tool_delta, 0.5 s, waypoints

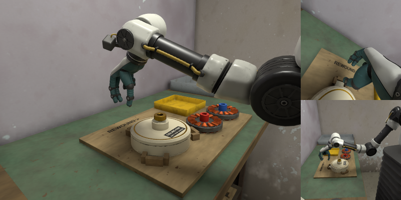R -87 167 569, -1 100 0, -67 -1 74, 42, tips 15 18 124, 24 76 125, 6 76 125, -10 40 66, -21 39 60. Base. Camera 295, -1 29 96, 100 3 0

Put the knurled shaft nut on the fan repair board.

R468405495500500582499t500500500i500500500m500500500r500500500l501500500 B500500500
